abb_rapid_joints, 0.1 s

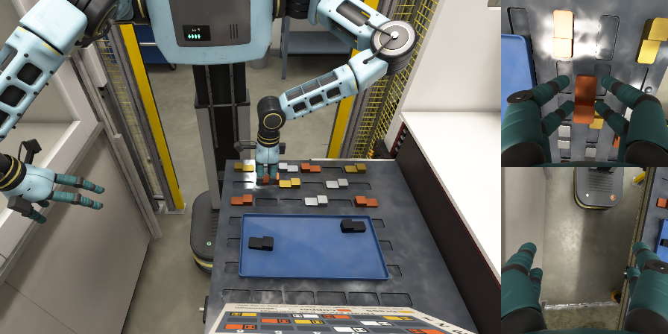R joints 109 -11 136 72 52 80 45, 490 -325 235, -27 22 -94, -2 97 23, 112, tips 19 -66 131, 19 66 131, -19 66 131, -19 -66 131. L joints 77 42 -119 123 -122 63 -92, 307 119 89, 1 -6 -100, -100 5 -1, 36, tips 18 27 131, 19 -26 131, -19 -20 130, -19 21 130. Torso joints 812. Base. Camera 910 37 721, -71 5 -70, 8 100 -1
T_ROB_R: MoveAbsJ [109.3,-10.7,136.2,72.0,52.4,79.6,44.6], vmax, fine, tool0;
T_ROB_R: g_MoveTo 111.7;
T_ROB_R: Set_thumb [18.6,-65.9,131.1];
T_ROB_R: Set_index [18.6,65.8,131.2];
T_ROB_R: Set_middle [-18.6,65.8,131.2];
T_ROB_R: Set_ring [-18.6,-65.8,131.2];
T_ROB_L: MoveAbsJ [76.8,42.4,-118.8,123.3,-121.8,62.5,-92.1], vmax, fine, tool0;
T_ROB_L: g_MoveTo 36.3;
T_ROB_L: Set_thumb [18.5,27.0,131.0];
T_ROB_L: Set_index [18.6,-25.6,131.1];
T_ROB_L: Set_middle [-18.6,-20.1,130.4];
T_ROB_L: Set_ring [-18.6,20.6,130.5];
Set_torso [812.1];
Set_base [0.0,0.0,0.0];

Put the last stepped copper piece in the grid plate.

T_ROB_R: MoveAbsJ [109.2,-10.7,136.2,72.0,52.4,79.6,44.7], vmax, fine, tool0;
T_ROB_R: Set_thumb [18.6,-65.8,131.2];
T_ROB_R: Set_index [18.6,65.7,131.2];
T_ROB_R: Set_middle [-18.6,65.7,131.2];
T_ROB_R: Set_ring [-18.6,-65.7,131.2];
T_ROB_L: MoveAbsJ [72.1,40.8,-121.3,123.7,-128.9,61.9,-86.3], vmax, fine, tool0;
T_ROB_L: g_MoveTo 36.6;
T_ROB_L: Set_thumb [18.5,26.8,131.1];
T_ROB_L: Set_index [18.6,-26.1,131.5];
T_ROB_L: Set_middle [-18.6,-6.3,125.5];
T_ROB_L: Set_ring [-18.6,6.7,125.5];
Set_base [0.0,-0.1,0.0];
